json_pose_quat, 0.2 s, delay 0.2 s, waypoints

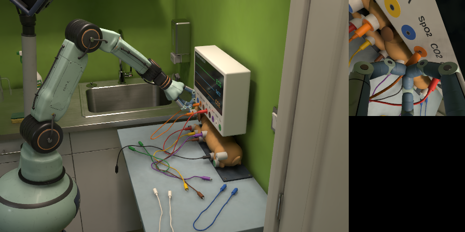R 595 190 201, 71 -6 -70, 28 -89 37, 1, tips 0 -9 133, 5 3 130, -8 6 133. Camera 130 -1302 887, 23 88 -43, 97 -25 -1
{"arm": {"position": [0.595, 0.190, 0.201], "rotation": [0.120, 0.898, 0.205, 0.370], "gripper": 0.001, "thumb": [0.000, -0.009, 0.133], "index": [0.005, 0.003, 0.130], "middle": [-0.008, 0.006, 0.133]}}

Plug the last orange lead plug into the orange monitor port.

{"arm": {"position": [0.613, 0.190, 0.202], "rotation": [0.116, 0.896, 0.215, 0.372], "gripper": 0.000, "thumb": [0.000, 0.001, 0.125], "index": [-0.004, -0.002, 0.123], "middle": [0.005, -0.003, 0.122]}}
